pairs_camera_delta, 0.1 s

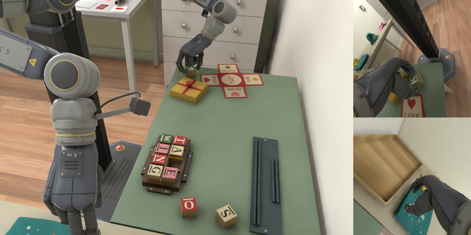R -140 168 506, 0 76 65, 2 65 -76, 42, tips 15 18 125, 23 76 126, 6 75 125, -10 40 66, -21 39 59. L 53 -190 1137, 0 77 64, 94 -21 25, 45, tips 15 -17 124, 24 -76 125, 6 -77 125, -10 -40 66, -21 -39 59. Base. Camera 626, -1 -76 -65

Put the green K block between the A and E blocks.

R: position x=+0 y=+0 z=+0 grip=-1 thumb thumb_x=+0 thumb_y=+0 thumb_z=+0 middle middle_x=+0 middle_y=+0 middle_z=+0 ring ring_x=+0 ring_y=+0 ring_z=+0 little little_x=+0 little_y=+0 little_z=+0 | L: position x=+0 y=+0 z=+0 rotation rx=+0.0 ry=+0.0 rz=-0.1 grip=-2 thumb thumb_x=+0 thumb_y=-2 thumb_z=+0 index index_x=+0 index_y=+2 index_z=+0 middle middle_x=+0 middle_y=+2 middle_z=+0 ring ring_x=-1 ring_y=+0 ring_z=-1 little little_x=-1 little_y=-1 little_z=-1 | base forward=+0 left=+0 turn_left=+0.0
